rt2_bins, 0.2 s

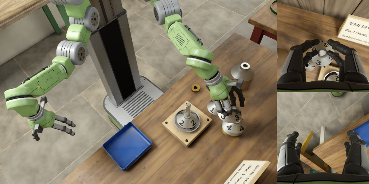R 299 -556 158, 0 0 -100, 59 81 0, 126, tips 18 -74 147, 18 74 147, -18 74 147, -18 -74 147. L 743 9 182, 61 18 -77, 28 -96 0, 20, tips 19 20 146, 18 -17 145, -18 -22 146, -18 21 146. Base. Camera 889 -471 943, -50 29 -81, 66 74 -14

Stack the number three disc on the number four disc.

0 128 128 128 128 128 128 0 128 128 128 128 128 128 128 128 128 128 128 128 144 141 100 128 128 123 214 128 128 128 128 128 128 128 128 128 128 128 128 128 128 128
